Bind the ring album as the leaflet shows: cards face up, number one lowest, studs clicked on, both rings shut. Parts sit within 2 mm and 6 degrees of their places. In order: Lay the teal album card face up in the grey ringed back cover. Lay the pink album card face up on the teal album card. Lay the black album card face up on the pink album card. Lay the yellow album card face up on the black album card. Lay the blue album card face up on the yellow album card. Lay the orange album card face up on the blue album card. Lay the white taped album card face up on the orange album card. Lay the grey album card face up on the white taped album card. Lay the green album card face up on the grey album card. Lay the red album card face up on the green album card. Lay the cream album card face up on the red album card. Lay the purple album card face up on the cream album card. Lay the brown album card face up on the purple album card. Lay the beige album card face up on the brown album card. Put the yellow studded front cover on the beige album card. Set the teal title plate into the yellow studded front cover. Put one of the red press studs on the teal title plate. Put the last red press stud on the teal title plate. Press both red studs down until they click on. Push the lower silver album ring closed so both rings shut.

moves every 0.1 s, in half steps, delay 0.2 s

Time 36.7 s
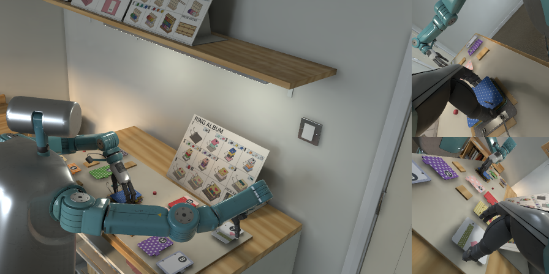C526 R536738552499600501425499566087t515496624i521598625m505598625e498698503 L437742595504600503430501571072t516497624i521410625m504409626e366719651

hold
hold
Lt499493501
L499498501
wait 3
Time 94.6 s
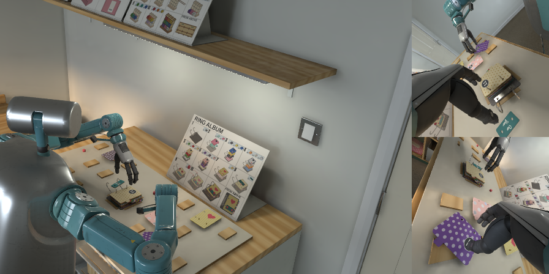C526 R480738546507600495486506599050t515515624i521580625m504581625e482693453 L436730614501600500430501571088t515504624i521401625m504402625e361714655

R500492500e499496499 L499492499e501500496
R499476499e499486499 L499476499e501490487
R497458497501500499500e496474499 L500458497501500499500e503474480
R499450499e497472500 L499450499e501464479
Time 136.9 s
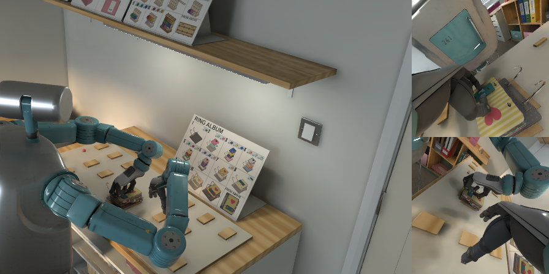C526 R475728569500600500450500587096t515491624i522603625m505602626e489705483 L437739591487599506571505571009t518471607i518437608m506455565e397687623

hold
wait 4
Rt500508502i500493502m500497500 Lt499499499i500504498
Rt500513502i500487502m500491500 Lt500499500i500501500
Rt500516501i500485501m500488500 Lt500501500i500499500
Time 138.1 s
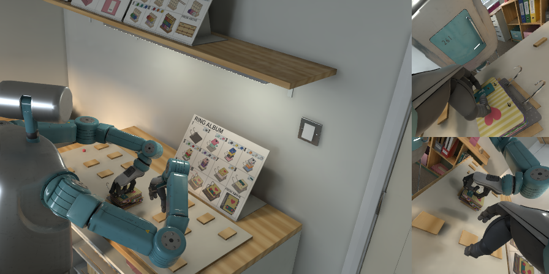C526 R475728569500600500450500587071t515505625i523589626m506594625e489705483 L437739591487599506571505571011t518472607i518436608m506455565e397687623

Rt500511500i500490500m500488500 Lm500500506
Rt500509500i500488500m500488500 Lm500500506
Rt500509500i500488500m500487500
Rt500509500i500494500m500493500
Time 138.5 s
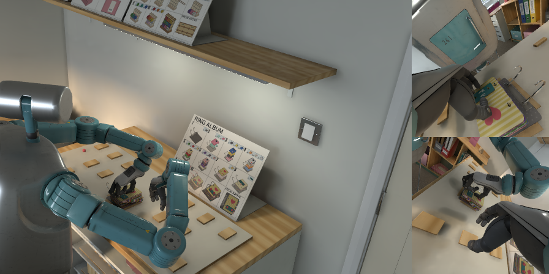C526 R475728569500600500450500587044t515518625i523576626m506578626e489705483 L437739591487599506571505571017t517475607i517431608m506456571e397687623

Rt500504500i500496500m500494500
Rt500500499i500498499m500498499
Rt500503499i500496499m500496499
R500500506t500502500i500499500m500499500 L500498500
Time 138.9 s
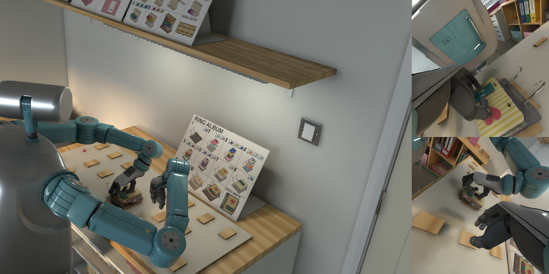C526 R475728569500600500450500587026t515526625i523567626m506568626e489705483 L437739591487599506571505571017t517475607i517431608m506456574e397687623

R495500531i500501500 L500486500
R488500561 L497474503500498500500
R480500589 L489468517499486499500
R477502606e498504605 L479466533500474497500
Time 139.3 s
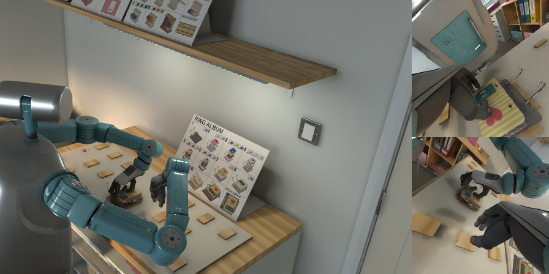C526 R474728573500600500450500587023t515528625i523565625m506566625e489706486 L437737591487599506570505571017t517475607i517431608m506456574e397686623

R477504615 L469462551500468494500m500500501
R477512612 L461462560500466494500e429478576
R481530596 L457470567500466494500e420480573
R485546578 L456482571500466494500e416490566
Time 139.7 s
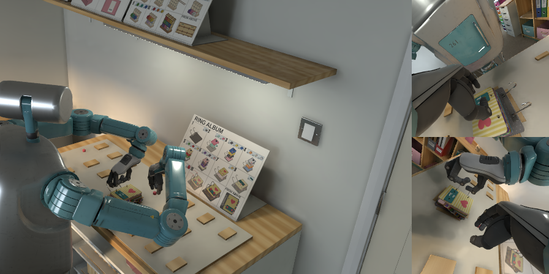C526 R470729595500600499450501587023t515528625i523566625m506566625e488707507 L432730598490599504557503582017t517475607i517431608m506457574e390683633

R489546557 L454492573499466496500e412498559
R492536537 L453498574499466496500e411500550
R496520518 L453500574500466494500
L453500574500466494500
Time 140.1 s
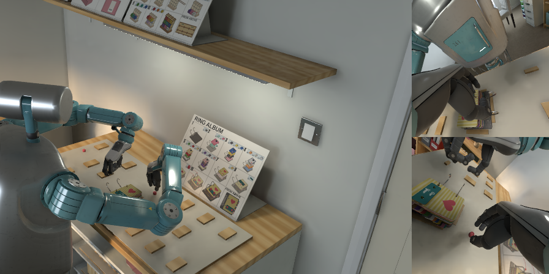C526 R467737610500600499450501587023t515528625i523566625m506566625e483709522 L423727613493600501534501594017t517475607i517431608m506457574e372681647

L453504574500466494500
L454506570500466494500
L462508558501466496500e422498514
L471506544500468497500
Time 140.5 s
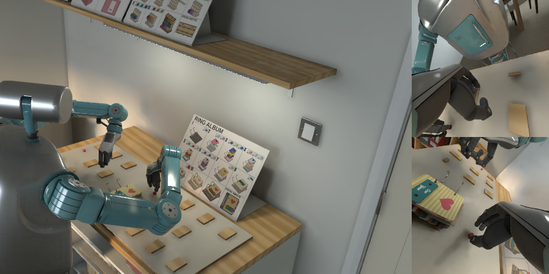C526 R466739611500600500450500587023t515528625i523566625m506566625e482710523 L413727629497600500510500599017t517475607i517431608m506457574e353682655

L485504524500480497500
hold
hold
hold
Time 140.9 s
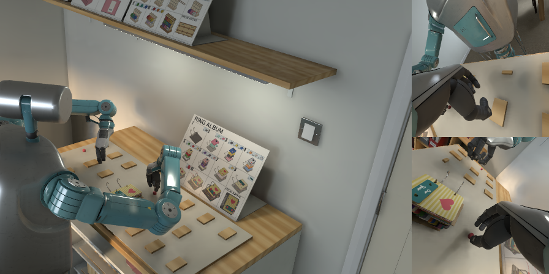C526 R466739611500600500450500587023t515528625i523566625m506566625e482709523 L408728636500600500492500600017t517475607i517431608m506457574e340682657

hold
Lt501500501i500499503
Lt501505508i500492511m499499511
Lt501517516i501478517m498490532
Lt501528516i504469513m499462547
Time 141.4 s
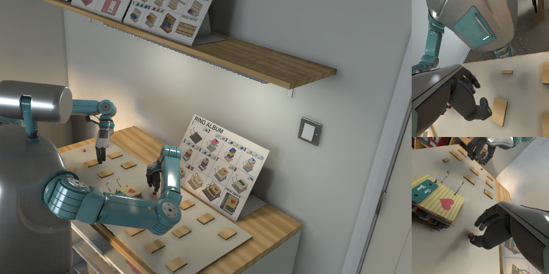C526 R466739611500600500450500587023t515528625i523566625m506566625e482709523 L408728636500600500492500600017t517476607i517430610m506457575e340682657

Lt501530508i505476505m501441537
Lt498519501i506489500m502455519
Lt497509499i504495499m502474502
Lt497504499m501488499
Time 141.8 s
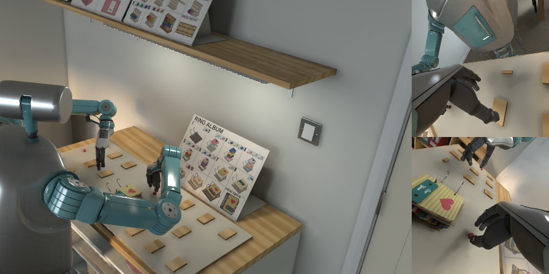C526 R466739611500600500450500587023t515528625i523566625m506566625e482709523 L408728636500600500492500600085t518506624i521398625m505412625e340682657

hold
hold
R503516500501502501500 L485496524500494500500t500494501i500508501m500508500
R506530500 L467494551500486500500t500489501i500514501m500513500
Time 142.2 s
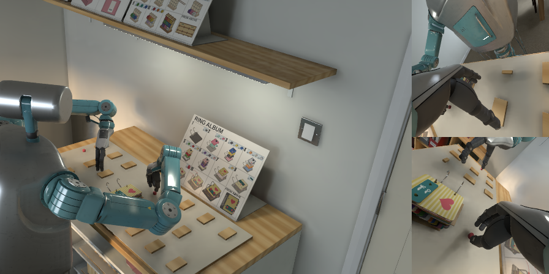C526 R466739611500600500450500587023t515528625i523566625m506566625e482709523 L408728636500600500492500600096t515512623i524394624m507394625e340682657

R503530500 L451494575500482500500t500487501i500513500m500513500
R500520500 L446494587500482500500t500487500i500511500m500512500
R500510500 L443496593500482500500t500488500i500512500m500512500e456492499
L442498594500484500500t500488500i500513500m500512500e463490498
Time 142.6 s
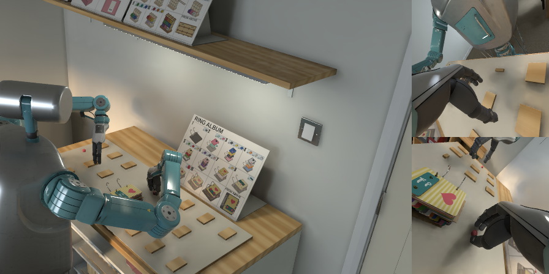C526 R467744611500600501451499587023t515528625i523566625m506566625e481712522 L401727648500600500482500598077t515500625i524409625m507407625e334682657

L442498594501484501500t500488500i500512500m500512500e472494497
L443500593501484501500t500489500i500512500m500512500e480496497
L443510590501482501500t500490500i500512500m500512500
L446522587501482501500t500491500i500505500m500510500
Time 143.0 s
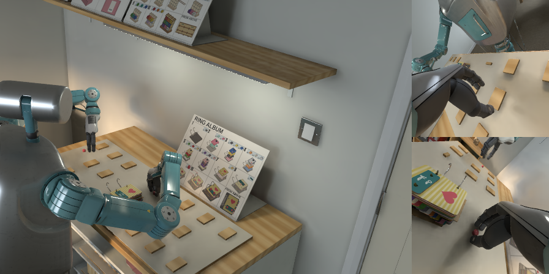C526 R467745611500600501451499587023t515528625i523566625m506566625e481712522 L389727667500600500470500596047t515485625i524424625m507422625e326681657

L451540575501482501500t500491500i500505500m500505500
L462552561501484501500t500497500m500503500
L474548544501484501500i500501500m499500500
L483534528501484501500t500497499i500503499m500503499
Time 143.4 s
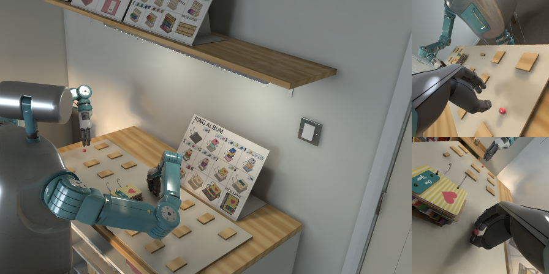C526 R467744611500600501451499587023t515528625i523566625m506566625e481712522 L378733684500600499458500591027t515474625i524433626m507433625e325682657

L492518514t500498500i500501500m500501500
L497506506t500497500i500502500m500501500
Lt500494499i500502500m500502500
Lt499500500i500499500m500499500
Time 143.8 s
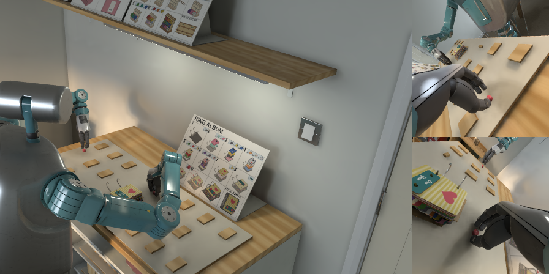C526 R467744611500600501451499587023t515528625i523566625m506566625e481712522 L375739689500600500451500587023t515473624i524435625m506435625e326685657

L500500500t500501500
hold
hold
Rt500506500i500496500m500495500
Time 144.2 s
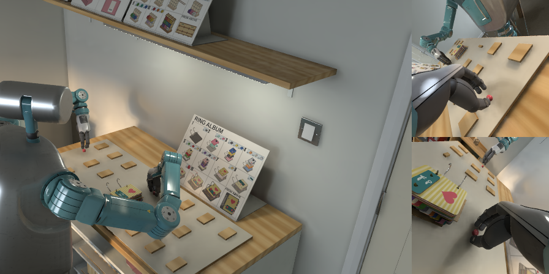C526 R467744611500600500451499587023t515528625i523566625m506566625e481712522 L375739690499600500451500587022t515471624i524434625m506434625e326685657

hold
Rt500506500i500496500m500495500
Rt500505500i500496500m500494500
Rt500505500i500496500m500495500
Rt500505499i500496500m500494499
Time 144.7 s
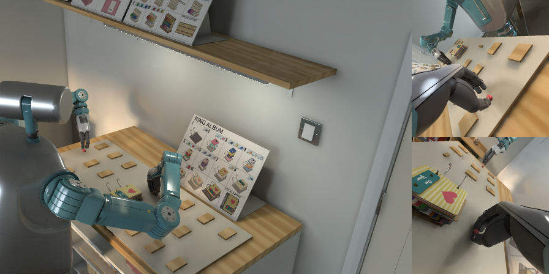C526 R467744611500600501451499587014t515533625i523562625m506562625e481712522 L375739690499600500451500587023t515472624i524434625m506434625e326685657

Rt500501499i500495500m500500499
Rt500505499i500499500m500497499
Rt500508498i500499499m500496498
Rt500508498m500496499
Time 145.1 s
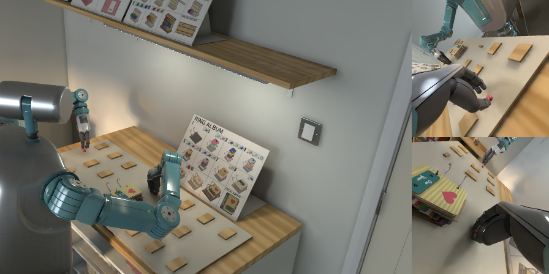C526 R467744611500600501451499587009t515535625i524559626m507558626e481712522 L375739690499600500451500587023t515472624i524434625m506434625e326685657

R500496500t500506498m500497499
R500484500
R496472496
R490468490
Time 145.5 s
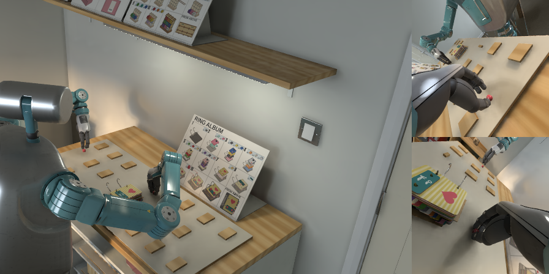C526 R467744611500600500451500587008t515536625i524559625m507558626e481712522 L375739690499600500451500587023t515472624i524434625m506434625e326685657

R480464483
R473458476
R460456466
R446462455i499498499m499496498
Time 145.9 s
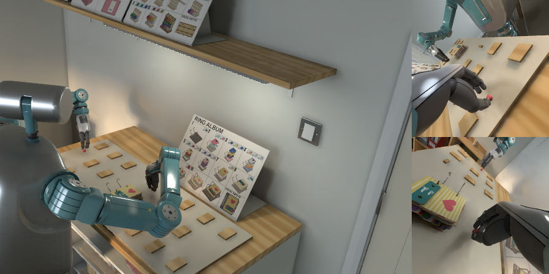C526 R465738609500600501451499587008t515536625i524559625m507558626e483710521 L375739690499600500451500587023t515472624i524434625m506434625e326685657

R434476444t500506498
R429490439499498501500
R433500443
R441506451
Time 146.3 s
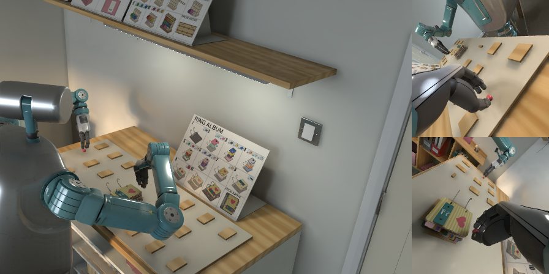C526 R454730600500600501451499587008t515536625i524559625m506558626e485710517 L375739690499600500451500587023t515472624i524434625m506434625e326685657

R454508464
R469508475
R481506485
hold
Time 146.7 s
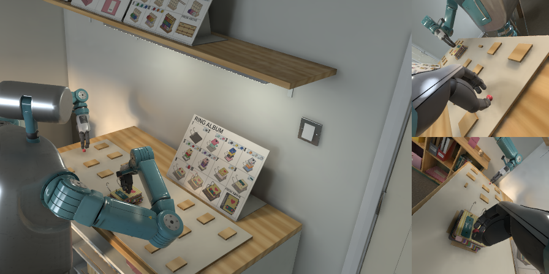C526 R442731590500600501451499587008t516536624i524559625m506558625e485713512 L375739690499600500451500587023t515472624i524434625m506434625e326685657

hold
hold
R504502499 L503516500500498497500
R508504497 L503530500
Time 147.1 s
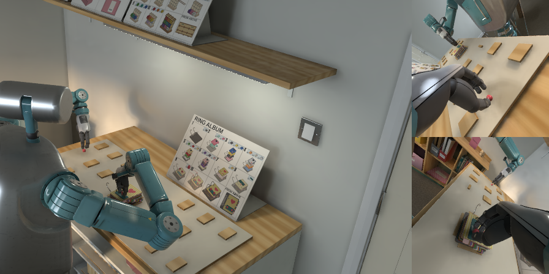C526 R440732588500600500451499587008t515536624i524559625m506558625e484714511 L375739690499600500451500587023t515472624i524434625m506434625e326685657

L500530500
R503502500 L500522500
R500504500
R500506500 L500504500
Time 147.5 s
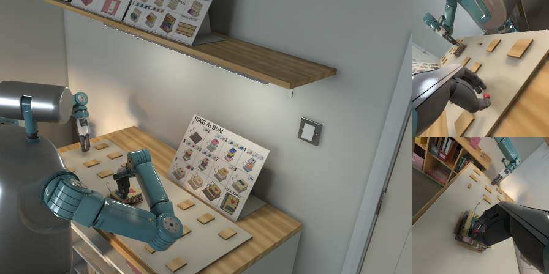C526 R441732588499600500450499587008t516536624i524559625m506558625e485714510 L375743690501600500450500587023t515472624i524434625m506434625e326687657

R500508500
R500508500
R500506500
hold
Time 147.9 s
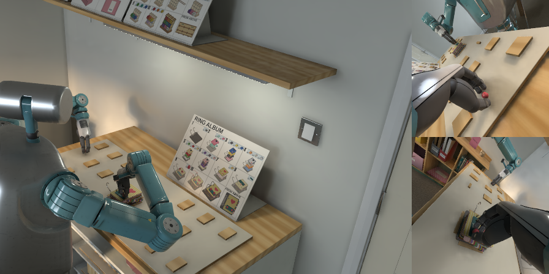C526 R441733588500600500450500587008t516536624i524559625m506558625e484714510 L375744690501600500450500587023t515472624i524434625m506434625e326687656

hold
Lt500501500
hold
Rt500503500i500499500m500498500 Lt500496500i500505500m500504500
Rt500499500i500499500m500499500
Ri500501500m500501500 Li500505500m500504500
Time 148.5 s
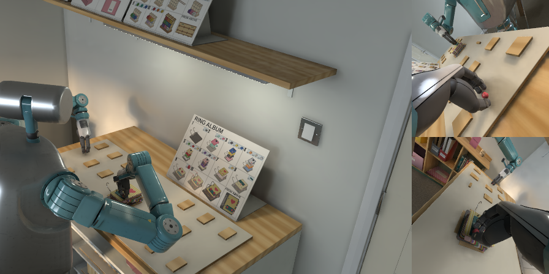C526 R441734588500600500450500587008t516536624i524559625m506558625e484715509 L375744690501600500450500587023t515472624i524434625m506434625e326687656

Rt500499500i500502500m500502500 Lt500496500i500505500m500505500
Rt500498500i500503500m500503500 Lt500496500i500505500
Rt500497500i500503500m500503500 Lt500495500i500506500m500505500
Rt500494499i500505500m500506499 Lt500495500i500506500m500505500
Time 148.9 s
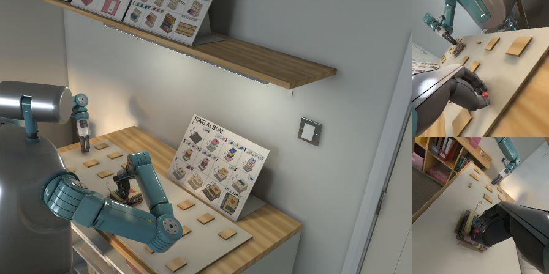C526 R441734588500600500450500587011t515534625i524561625m506560626e484715509 L375744690501600500450500587013t515469625i524441626m506440625e326687656

Ri500503500 Lt500499499i500501499m500505500
Lt500496499i499502499m500500499
Rt500498500 Lt500492498i499503499m500501499
R500492500 L500496500t500492498m500500499
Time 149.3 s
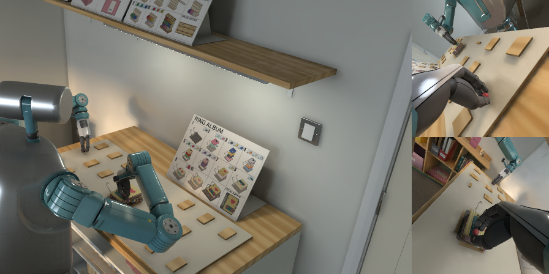C526 R441734588500600500450499587021t515529624i524565625m506565625e484715509 L375744690501600500450500587009t515468625i524444626m507444626e326687656

R500480500 L500484500i499504499m500502499
R508472494 L506476491500504500500
R525474486 L512478479500510500500e496484501
R546484475 L524482462500516500500t501494499
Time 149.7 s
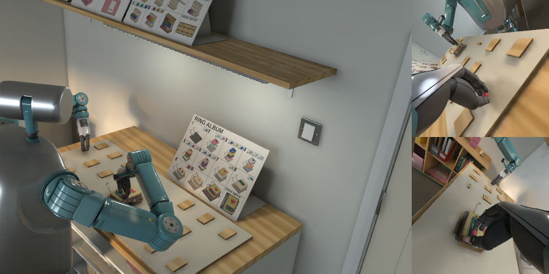C526 R441731588499600500450499587023t515527624i524565625m506566625e485714510 L375742689501600500450500587008t515466624i524444626m507442625e326687657

R566492464 L533480449500518500500
R577498458 L540474436500518500500
R580500455 L547468423500518500500
R580502455499500499500 L551466416497518500500
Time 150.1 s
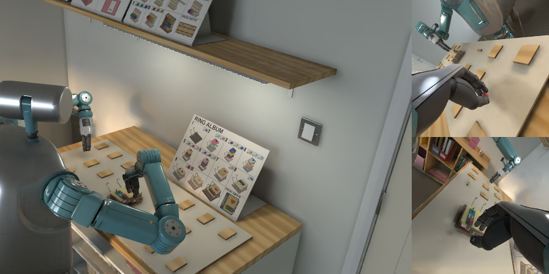C526 R451728582500600501450499587023t515527624i524565625m506566625e487710503 L381738681500600500460500592008t515466625i524444626m507442625e325685657

R582500457 L554466413497518500500e513486501
R575500461 L554468413499518499500
R558500467 L554474410500518500500
R535502478 L556484409500518500500
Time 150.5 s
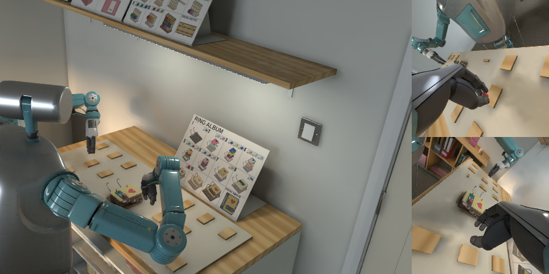C526 R468728573500600500450500587023t515527624i524565625m506566625e489707489 L391731663500600500473500596008t515466625i524444626m507442625e325683657

R517500491 L556494409497518500500t502494498
L556500409497518500500e552500501
L556500409499518499500e558496498
L557500407499518499500e564498495
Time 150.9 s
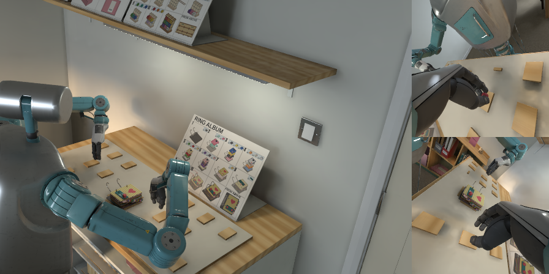C526 R475728569500600500450500587023t515527624i524565625m506566625e488705483 L403728644500600500486500599008t515466625i524444626m507442625e333682657

L557500407499518499500
L557502407500518500500
L557504407500516500500
L556508409500516500500e582502476
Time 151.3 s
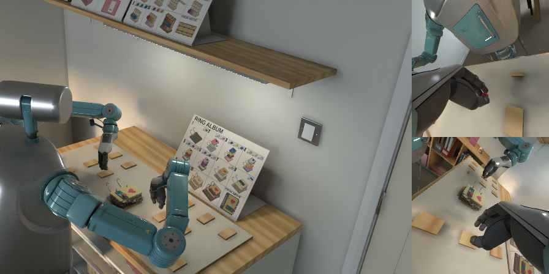C526 R475728569500600500450500587023t515527624i524565625m506566625e489705483 L415728625500600500499500600008t515466625i524444626m507442625e347682656

Re501494496 L556510409499518499500e583502469
L551510416499518499500e579504465
L542508429499518499500
L532508447500518500500
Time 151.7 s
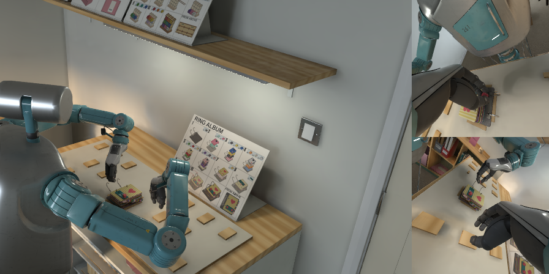C526 R475728569500600500450500587023t515527624i524565625m506566625e489705483 L427730606500600500512500599008t515466625i524444626m507442625e364683651

L524506462500518500500
L514504477500514500500
L506500491
hold
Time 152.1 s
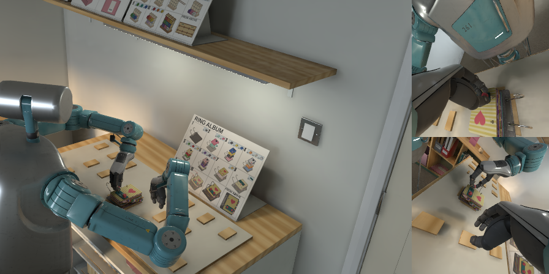C526 R475728569500600500450500587023t515527624i524565625m506566625e489704483 L433731595499600500524500597008t515466625i524444626m507442625e377684644

L500500500
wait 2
L500502500
L501506499
L503508500
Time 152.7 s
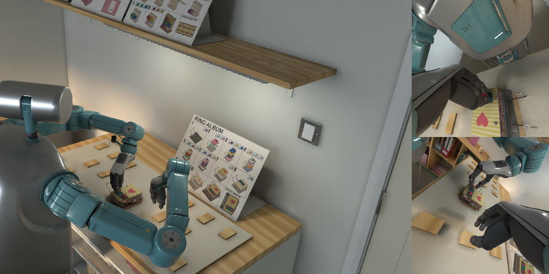C526 R475728569500600500450500587023t515527624i524565625m506566625e489704483 L433731595500600500526500597008t515466625i524444626m507442625e378684643

L501508501
L500508500
L500508500
hold
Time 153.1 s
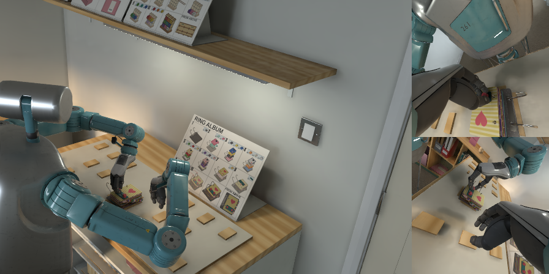C526 R475728569500600500450500587023t515527624i524565625m506566625e489704483 L434733595499600500526500597008t515466625i524444626m507442625e378685643

hold
hold
Rt504502501i501505501m500501501
Rt528515497i502523501m501514504
Rt546533485i503549493m500538504
